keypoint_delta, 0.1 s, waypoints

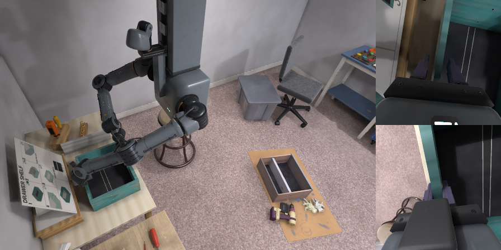R -312 1254 843, 18 94 -29, -86 0 -51, 22. L -546 1253 720, -25 87 43, 86 0 51, 46. Base. Camera 2222, 4 72 69, 100 -5 0

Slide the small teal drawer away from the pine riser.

R501500500495500498506500504 L502500500469500484525499517 B500500500
